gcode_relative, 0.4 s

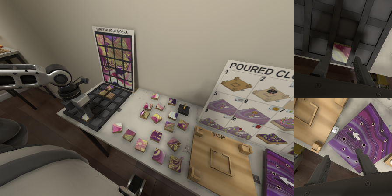R 296 -324 132, 0 0 -100, 69 -72 0, 58. L 252 426 52, 0 0 -100, 2 -100 0, 49. Base. Head 25 44. Camera 114 35 434, 65 30 -69, 42 -91 0

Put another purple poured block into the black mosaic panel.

T2 G91 G1 X11.0 Y-99.5 Z8.1 A-0.2 B6.3 C23.1 S57.8
